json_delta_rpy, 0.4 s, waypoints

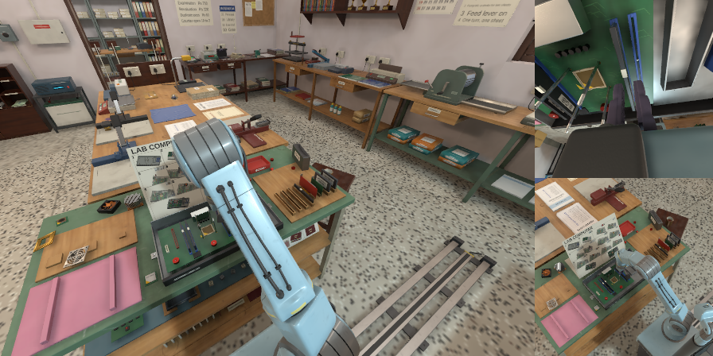R 565 7 63, 0 0 -100, -1 -100 0, 13. Base. Camera 13 139 666, 67 -41 -62, -52 -85 0

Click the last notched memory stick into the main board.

{"arm": {"position": {"x": 0.2, "y": -2.3, "z": 27.9}, "rotation": {"roll": 0.0, "pitch": 0.2, "yaw": 0.0}}, "base": {"forward": 0.0, "left": 0.1, "turn_left": 0.0}}
